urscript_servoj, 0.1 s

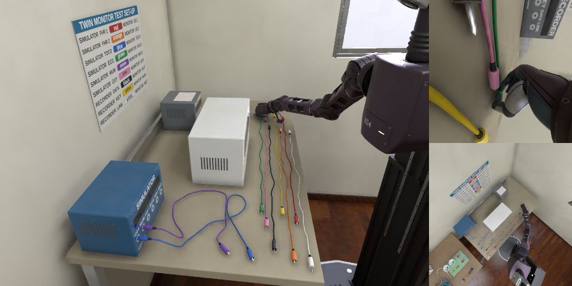R joints -14 43 47 54 34 -23 -56, 222 -762 3, -20 -73 -65, 97 -26 0, 2, tips 15 28 90, 15 49 91, 6 36 60, -8 34 53, -18 33 48. Torso joints 709. Base. Camera 614 647 666, -8 -87 -49, -99 12 -4
servoj([-0.2362, 0.7584, 0.8202, 0.9375, 0.5856, -0.3934, -0.9750])
rq_move(247)
set_thumb([0.015, 0.028, 0.090])
set_index([0.015, 0.049, 0.091])
set_middle([0.006, 0.036, 0.060])
set_ring([-0.008, 0.034, 0.053])
set_little([-0.018, 0.033, 0.048])
set_torso([0.709])
set_base([0.000, 0.000, 0.0000])

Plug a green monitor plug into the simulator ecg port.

servoj([-0.2507, 0.7548, 0.8422, 0.9802, 0.5659, -0.4289, -0.9569])
rq_move(255)
set_thumb([0.018, 0.048, 0.079])
set_index([0.019, 0.030, 0.079])
set_middle([0.006, 0.036, 0.057])
set_ring([-0.008, 0.034, 0.052])
set_little([-0.017, 0.034, 0.046])
set_base([0.000, 0.000, 0.0001])
